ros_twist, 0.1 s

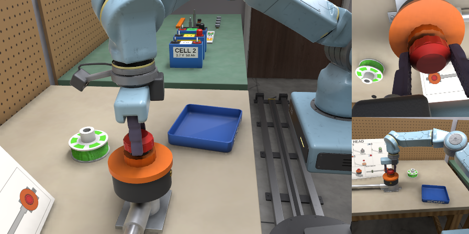R 519 448 150, 0 1 -100, -14 99 1, 45. Camera 382 917 426, 14 -87 -46, -99 -14 -3

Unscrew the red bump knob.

twist: {linear: {x: -0.008, y: 0.013, z: 0.000}, angular: {x: 0.00, y: 0.00, z: 0.04}}
gripper: {position: 0.036}
